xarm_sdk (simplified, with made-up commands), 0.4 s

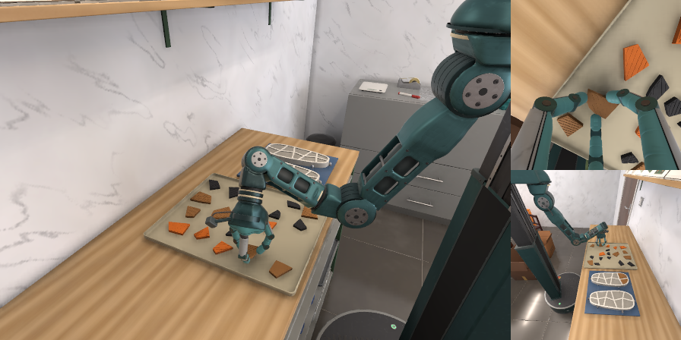R 489 40 34, 0 0 -100, -14 -99 0, 36, tips 0 -24 152, 24 14 152, -24 14 152. Base. Camera 416 602 622, 9 -85 -51, -99 -11 1
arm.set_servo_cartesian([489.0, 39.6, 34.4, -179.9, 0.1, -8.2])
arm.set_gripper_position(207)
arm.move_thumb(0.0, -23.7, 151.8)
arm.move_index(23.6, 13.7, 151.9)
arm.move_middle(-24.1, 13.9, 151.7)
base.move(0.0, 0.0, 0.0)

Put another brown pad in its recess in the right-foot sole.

arm.set_servo_cartesian([498.2, -29.9, 77.6, -176.9, -0.3, -22.3])
arm.set_gripper_position(124)
arm.move_thumb(0.0, -20.7, 150.8)
arm.move_index(16.1, 10.2, 149.4)
arm.move_middle(-16.6, 10.4, 149.2)
base.move(0.1, 0.0, 0.0)
